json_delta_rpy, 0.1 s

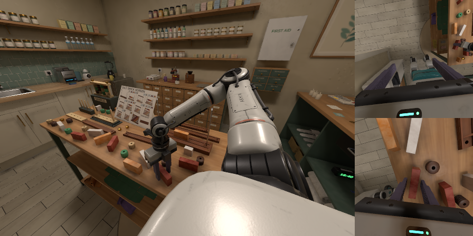R 333 -371 34, 0 0 -100, -38 -93 0, 47. L 363 85 492, 0 0 -100, 0 -100 0, 128. Base. Head -63 29. Camera 111 -81 523, 40 -78 -48, -89 -45 0

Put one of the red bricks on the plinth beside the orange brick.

{"right": {"grip": 0.05}}
